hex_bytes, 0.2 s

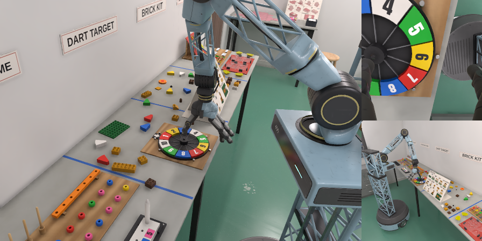R 149 748 1085, 6 100 -4, 95 -7 -30, 152, tips 0 -89 177, 30 122 159, 0 86 179, -30 124 157. Base. Camera 826, 3 53 85, 100 -6 0

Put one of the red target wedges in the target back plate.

8736E77EA7F88265C71DD8008567FE8008008008007AA7F9800800800800800800
